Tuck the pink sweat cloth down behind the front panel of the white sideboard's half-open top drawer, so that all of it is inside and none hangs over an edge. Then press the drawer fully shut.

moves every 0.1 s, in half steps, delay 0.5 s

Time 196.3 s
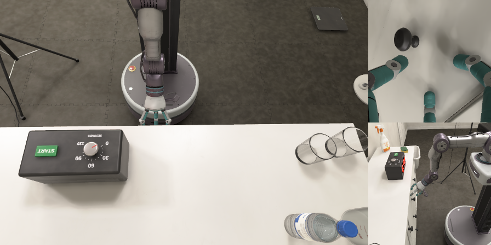C566 R490686327503575434504434425060t500466623i533519623m467519623e488586375

Rm502499500
Ri499499500m502499500
R498500500i498499500m503499500
hold
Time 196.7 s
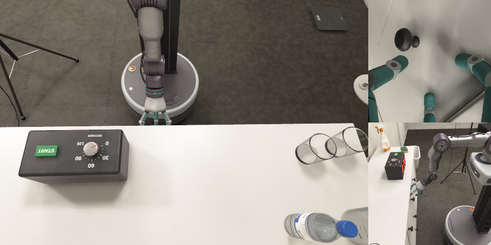C566 R491686326503575434504434425062t500466623i534520623m466520623e488586375

Ri498499500m502499500
R496498504t500497500i501501500m498501500
R496496512i502501500
R496492526502500500500t500492500i507504500m493504500
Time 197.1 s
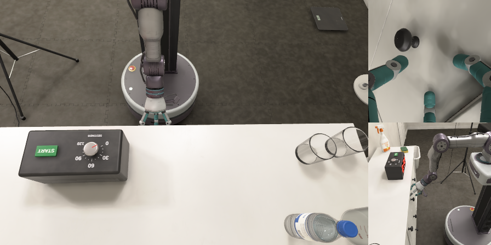C566 R491686326503575435505434425058t500466623i532518624m468518623e488586375

R496488548t500490500i509505500m491505500
R494482566504500500500t500493500i506504500m494504500
R494472574506500500500t500485500i513508499m487508499
R494466574506500500500t500493500i507504499m493504499
R496468564506500500500t500483500i514508500m486508500
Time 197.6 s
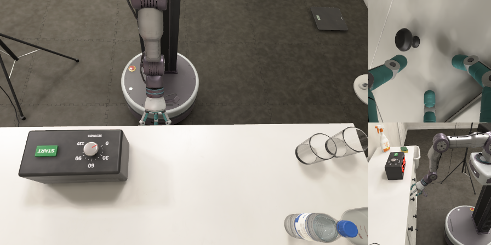C566 R491686327503575434504434425058t500464623i531518624m469518623e488586375

R496474552506500500500t500495500i505503500m495503500
R496482536t500486500i513507500m487507500
R496488522502500500500t500493500
Rt500493499
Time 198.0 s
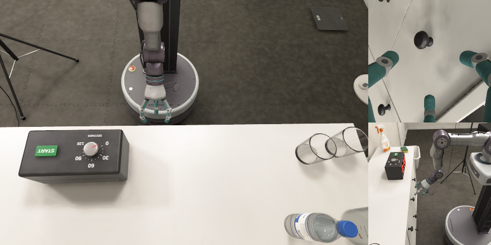C566 R490682339503577437505437423081t500452623i540523624m460523624e488580375

hold
hold
hold
hold
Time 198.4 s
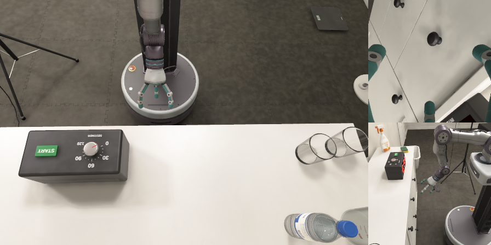C566 R490676350503579439505439421109t500438624i553530624m447530624e488574376

hold
hold
hold
hold
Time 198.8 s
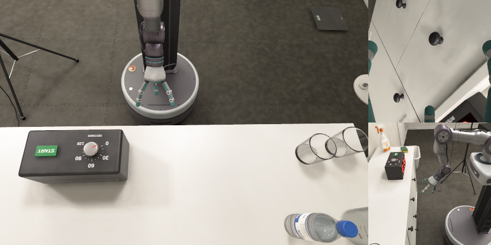C566 R489676351503580440505440420119t500432623i560535623m440534623e488574376

hold
hold
hold
hold
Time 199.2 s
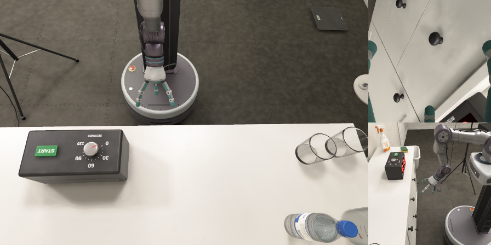C566 R489676351503580440505440420119t500431623i560535623m440534623e488574376

hold
hold
hold
hold
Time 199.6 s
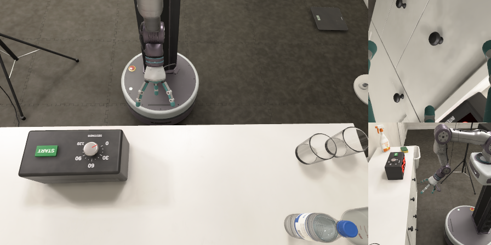C566 R489676351503580440505440420119t500431623i560535623m440534623e488574376

done
